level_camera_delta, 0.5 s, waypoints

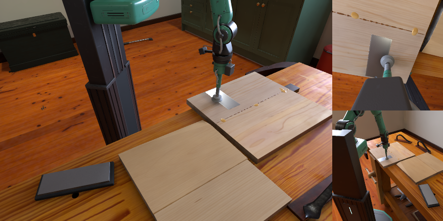R 176 529 716, -1 100 0, -68 -1 -73, 40. Camera 566, -4 63 78, 100 6 0

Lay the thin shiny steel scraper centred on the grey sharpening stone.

R527472519500505500500
